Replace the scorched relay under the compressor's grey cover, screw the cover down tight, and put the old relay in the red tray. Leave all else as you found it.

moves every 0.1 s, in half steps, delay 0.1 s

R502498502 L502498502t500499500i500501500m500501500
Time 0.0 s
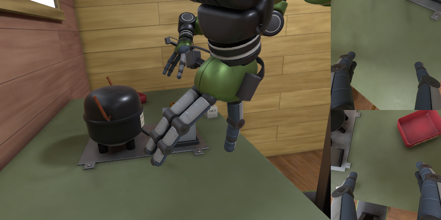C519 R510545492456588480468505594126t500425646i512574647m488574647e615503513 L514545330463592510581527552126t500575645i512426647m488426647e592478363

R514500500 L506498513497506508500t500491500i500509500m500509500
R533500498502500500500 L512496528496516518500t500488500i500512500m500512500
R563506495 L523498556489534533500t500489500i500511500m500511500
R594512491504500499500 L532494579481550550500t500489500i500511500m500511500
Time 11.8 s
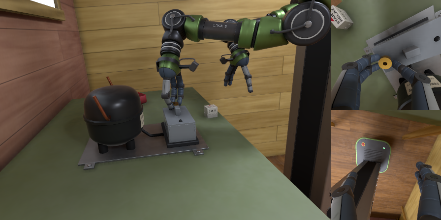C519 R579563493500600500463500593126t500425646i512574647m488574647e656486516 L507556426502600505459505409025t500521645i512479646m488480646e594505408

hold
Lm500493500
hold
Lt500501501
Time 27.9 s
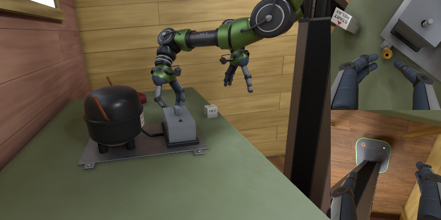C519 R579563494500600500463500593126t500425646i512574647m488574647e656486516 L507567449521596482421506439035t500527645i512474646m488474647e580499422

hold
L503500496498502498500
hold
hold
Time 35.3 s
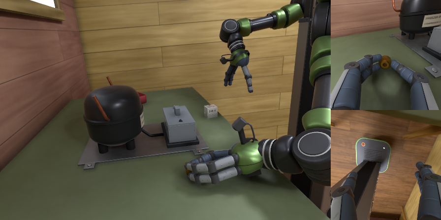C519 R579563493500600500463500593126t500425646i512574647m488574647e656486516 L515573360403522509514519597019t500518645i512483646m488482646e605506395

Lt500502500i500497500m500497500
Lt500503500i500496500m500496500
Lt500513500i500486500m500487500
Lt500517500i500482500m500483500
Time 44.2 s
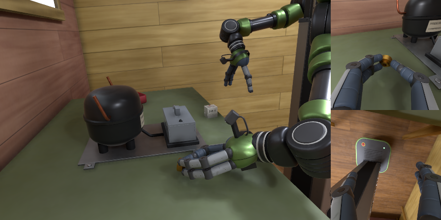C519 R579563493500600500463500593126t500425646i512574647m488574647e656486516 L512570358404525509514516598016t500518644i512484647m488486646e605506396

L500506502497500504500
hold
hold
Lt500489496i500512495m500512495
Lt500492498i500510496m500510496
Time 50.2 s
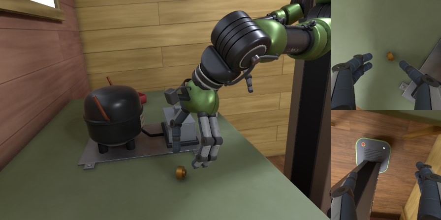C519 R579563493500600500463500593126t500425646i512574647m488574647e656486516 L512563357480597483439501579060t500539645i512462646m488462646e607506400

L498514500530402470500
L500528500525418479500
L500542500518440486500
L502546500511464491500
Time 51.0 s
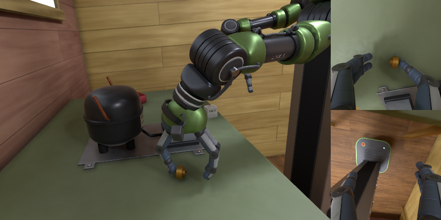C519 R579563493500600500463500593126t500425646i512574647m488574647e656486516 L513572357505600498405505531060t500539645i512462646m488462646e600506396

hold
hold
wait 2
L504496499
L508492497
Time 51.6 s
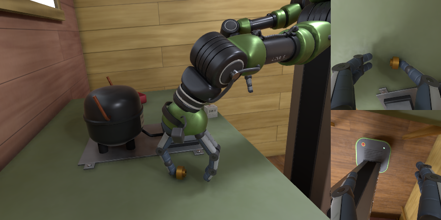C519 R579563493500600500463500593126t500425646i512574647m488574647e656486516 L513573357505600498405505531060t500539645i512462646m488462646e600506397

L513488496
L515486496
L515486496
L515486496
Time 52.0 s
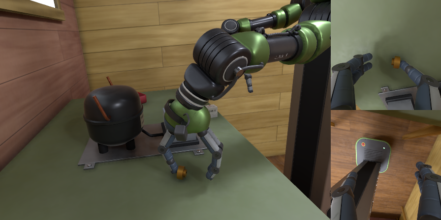C519 R579563493500600500463500593126t500425646i512574647m488574647e656486516 L514571357505600498405505531060t500539645i512462646m488462646e601506397

L515488496
L515488496
L515488496
L517486496
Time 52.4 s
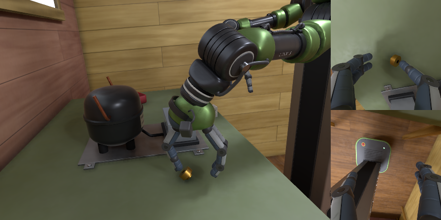C519 R579563493500600500463500593126t500425646i512574647m488574647e656486516 L516569356505600498405505531060t500539645i512462646m488462646e603506398

L516482498
L514476498
L510468497
L506464499
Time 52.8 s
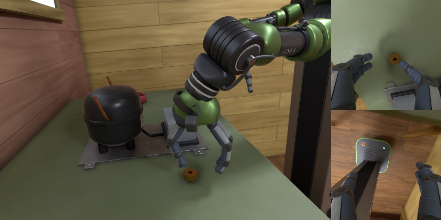C519 R579563493500600500463500593126t500425646i512574647m488574647e656486516 L519567355505600498405505531060t500539645i512462646m488462646e604506399

L502470500
L502480500
hold
hold
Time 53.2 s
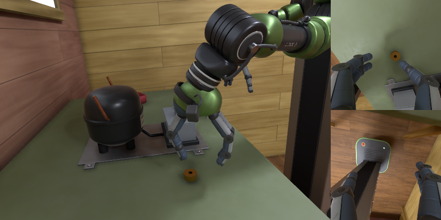C519 R579563493500600500463500593126t500425646i512574647m488574647e656486516 L519562355505600498405505531060t500539645i512462646m488462646e605506399

hold
L500498502
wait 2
L499492506492512501500t500509500i500491500m500492500
L498486512482528502500t500514500i500486500m500486500
L499476524466550501500
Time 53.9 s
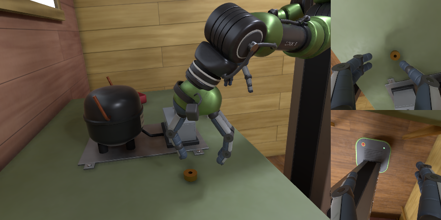C519 R579563493500600500463500593126t500425646i512574647m488574647e656486516 L519562355505600497405505532064t500541645i512460647m488460646e605506399

L500468532453566502500m500493500
L499462540443582500500
L498458542439590502500
L498458544437596500500
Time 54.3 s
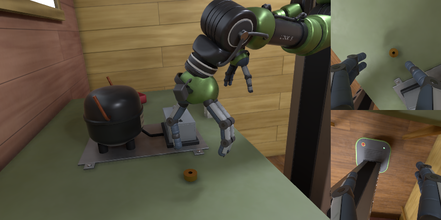C519 R579563493500600500463500593126t500425646i512574647m488574647e656486516 L518558359500597476419514556087t500553645i512449647m488449646e609507402

L498462542440598498500
L498468542440598496500
L501474540440600494500
L501478540441600492500
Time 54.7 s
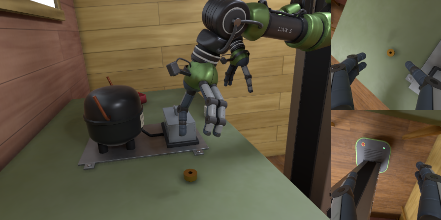C519 R579563493500600500463500593126t500425646i512574647m488574647e656486516 L518552365481584450455538581087t500553645i512449646m488449647e618506405

L499482538441600490500
L499486538443600488500
L499488536443600486500
L499490536444602484500
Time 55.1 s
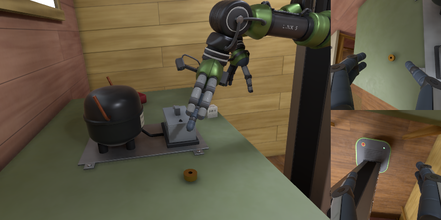C519 R579563493500600500463500593126t500425646i512574647m488574647e656486516 L517548370455568442501565576087t500553645i512449646m488449647e626505405

L499490536444602482500
L497492536444602480500
L497492534444602478500
L497494534445600474500
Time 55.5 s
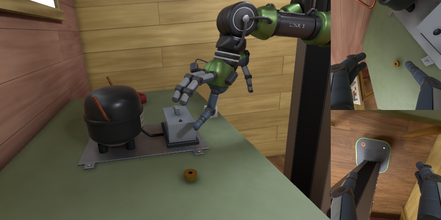C519 R579563493500600500463500593126t500425646i512574647m488574647e656486516 L516546376432558454540581542087t500553645i512449646m488449647e632504405

L497494534445600472500
L495494534448600471500
L493494533448600469500
L493494533448598467500
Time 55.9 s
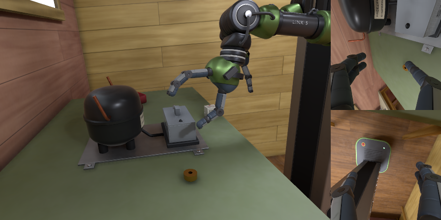C519 R579563493500600500463500593126t500425646i512574647m488574647e656486516 L515545381421558477561579490087t500553645i512449646m488449647e634503404

L491494535446598464500
L491496535447598462500
L491496535447598460500
L491496535447596458500
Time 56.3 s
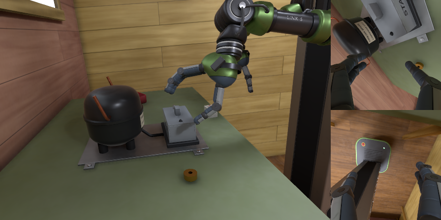C519 R579563493500600500463500593126t500425646i512574647m488574647e656486516 L514545387427569500554558439087t500553645i512449646m488449647e630504403

L491496535445594456500
L491496535446592454500
L491498537446592452500
L491498537444590450500
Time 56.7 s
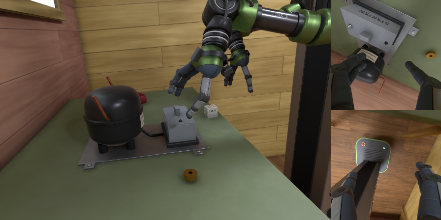C519 R579563493500600500463500593126t500425646i512574647m488574647e656486516 L513545393448585510524526407087t500553645i512449646m488449647e623506402

L489500539445590448500
L489500539443588448500
L489502539443586446500
L490504541441584443500
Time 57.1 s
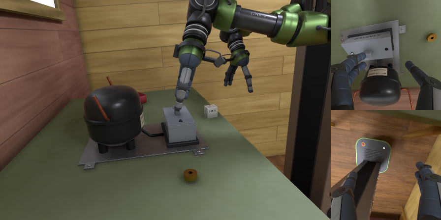C519 R579563493500600500463500593126t500425646i512574647m488574647e656486516 L512545399476597502480497402087t500553645i512449646m488449647e612507402

L490506543439582441500
L492508543437580441500
L492512543436576439500
L494516544434574438500
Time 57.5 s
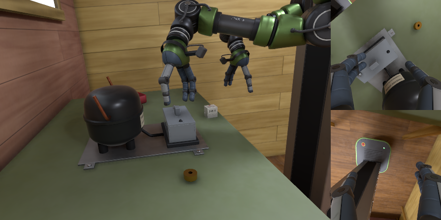C519 R579563493500600500463500593126t500425646i512574647m488574647e656486516 L511546404502597475437481425087t500553645i512449646m488449647e602506405

L494518544434572438500
L494520542435568441500
L495518538441560447500
L496516530451546457500
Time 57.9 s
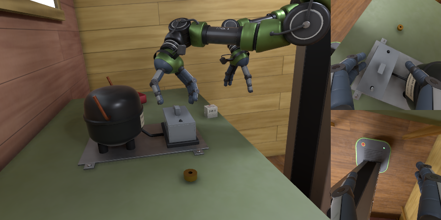C519 R579563493500600500463500593126t500425646i512574647m488574647e656486516 L510548410514578440409487461087t500553645i512449646m488449647e594505410

L499510520464534469500
L500506512478520481500
L501504504487512490500
hold
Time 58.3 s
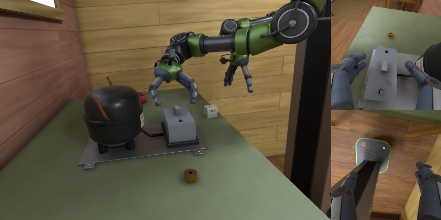C519 R579563494500600500463500593126t500425646i512574647m488574647e656486516 L509550414513559421401500484087t500553645i512449646m488449647e591504414

L502500500
hold
hold
hold
hold
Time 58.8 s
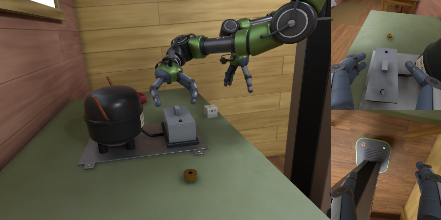C519 R579563493500600500463500593126t500425646i512574647m488574647e656486516 L509550414512557419401501486087t500553645i512449646m488449647e591504415

hold
hold
L503500496
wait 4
L502516500
L502536500502500500500
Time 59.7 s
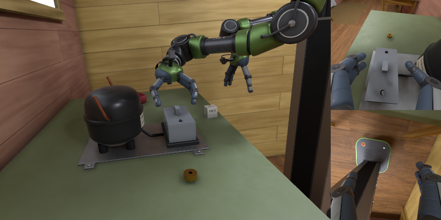C519 R579563493500600500463500593126t500425646i512574647m488574647e656486516 L509550414512557419401501486087t500553645i512449646m488449647e591504414

L502558500
L502568500
L502564498
L502552498
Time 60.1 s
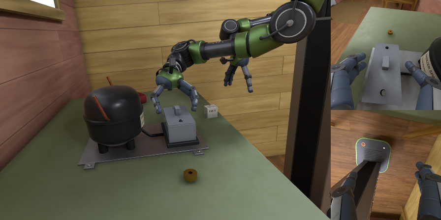C519 R579563493500600500463500593126t500425646i512574647m488574647e656486516 L509557414512557419401501486087t500553645i512449646m488449647e590503415

L502534498
hold
hold
hold
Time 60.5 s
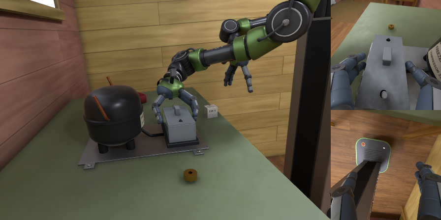C519 R579563493500600500463500593126t500425646i512574647m488574647e656486516 L509564414512557419401502486087t500553645i512449646m488449647e588503416

hold
Lt500496500i500504500m500504500
Lt500495500i500505500m500505500
Lt500495500i500505500m500505500
Lt500495500i500505500m500505500
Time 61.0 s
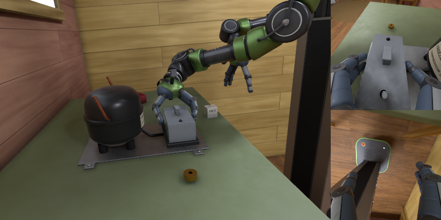C519 R579563493500600500463500593126t500425646i512574647m488574647e656486516 L509564414512558419401501486080t500549645i512452646m488452646e588503416

Lt500495500i500505500m500505500
Lt500495500i500505500m500505500
Lt500499500i500505500m500505500
Lt500496500i500503500m500503500
Lt500486499i500509500m500509500
Lt500477497i500515499m500515499
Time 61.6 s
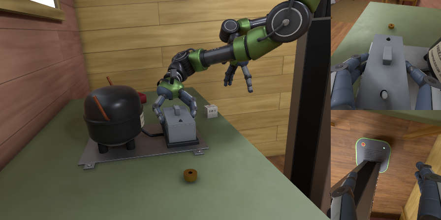C519 R579563493500600500463500593126t500425646i512574647m488574647e656486516 L509564414512558419401501486070t500544645i512457647m488457647e588503416

L502496500t500476496i500518498m500518498
L502478500t500476495i500519497m500519497
L502456500t500476496
L502428500
L504406499
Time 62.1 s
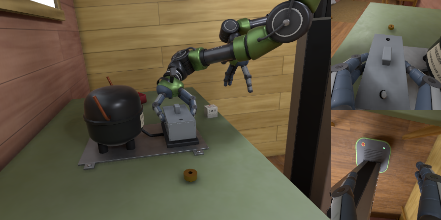C519 R579563493500600500463500593126t500425646i512574647m488574647e656486516 L509562414513558419401502486068t500543645i512457646m488457646e589503416

L515396490
L533402480
L564442462502498502500
L596488445501498504500
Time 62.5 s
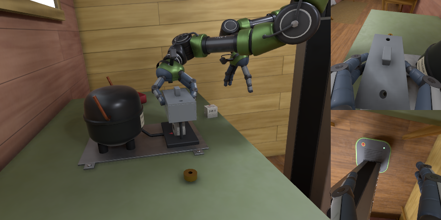C519 R579563493500600500463500593126t500425646i512574647m488574647e656486516 L511548413512558420401501486068t500543645i512457646m488457646e593504413

L618528431503496505500
L627548427501498504500
L623566430500498500500
L609580438496500497500
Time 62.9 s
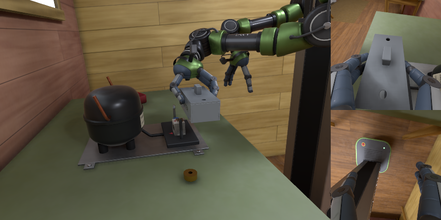C519 R579563493500600500463500593126t500425646i512574647m488574647e656486516 L526548404512560421401499485068t500543645i512457646m488457646e608507403

L581588455495502495500
L552588471
L526574485497500495500
L511556493
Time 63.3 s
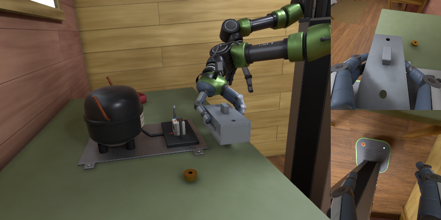C519 R579563493500600500463500593126t500425646i512574647m488574647e656486516 L541561396512558420401500486068t500543645i512457646m488457646e619506395

L504534499
L500518500
hold
L500502500
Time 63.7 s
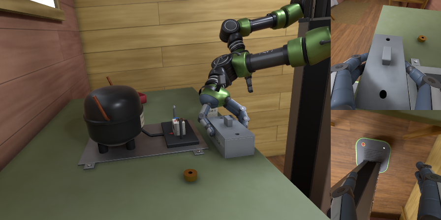C519 R579563493500600500463500593126t500425646i512574647m488574647e656486516 L542568395513557419401502485068t500543645i512457646m488457646e618506396

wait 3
L500502500t500488498i500510499m500510499
Lt500501500i500500501m500500501
Lt500501500i500499500m500499500
L502496500t500502500i500497500m500497500
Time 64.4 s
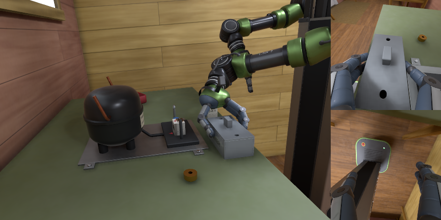C519 R579563493500600500463500593126t500425646i512574647m488574647e656486516 L542569395513557419401502485071t500544645i512456647m488456647e618506396

L502480498t500503500i500497500m500497500
L500458500t500508500i500493500m500493500
L496434499502500500500t500508500
L489418505506500503500
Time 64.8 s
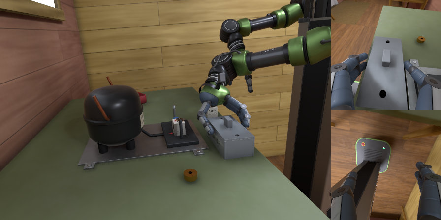C519 R579563493500600500463500593126t500425646i512574647m488574647e656486516 L542565395513557419401502485082t500550645i512451647m488451647e619506396

L462412515515496506500t500502501
L429416531527494508500
L395436546535494507500
L374460553542496506500t500499500
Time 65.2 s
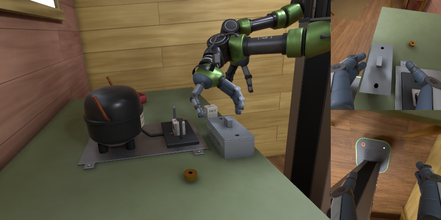C519 R579563493500600500463500593126t500425646i512574647m488574647e656486516 L536553398513565425401500483088t500554646i512449647m488449647e619506396

L369484555540500503500
L378502552534502501500
L405512542526504500500
L433514529516504498500
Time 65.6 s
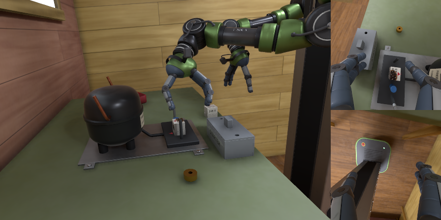C519 R579563493500600500463500593126t500425646i512574647m488574647e656486516 L516551406513579440402503483087t500553646i512449647m488449647e606506404

L461512517
hold
hold
L498502502502500500500
